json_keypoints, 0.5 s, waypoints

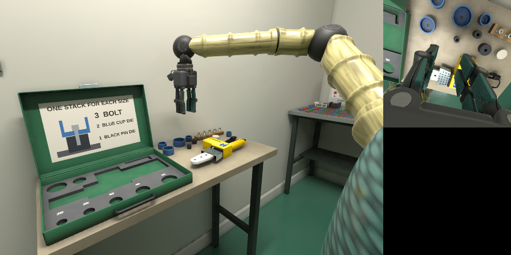R 712 -403 991, 0 1 -100, -23 -97 -1, 40. Base. Camera 202 214 1142, 59 -76 -28, -79 -61 -2
{"arm": {"points": [712.3, -404.5, 1110.8, 719.1, -374.3, 991.0, 705.4, -432.7, 990.5]}, "base": [0.0, 0.0, 0.000]}

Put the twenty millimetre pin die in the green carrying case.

{"arm": {"points": [724.7, -441.0, 989.8, 732.5, -413.8, 869.9, 718.4, -468.0, 869.7]}, "base": [0.1, 0.0, 0.000]}
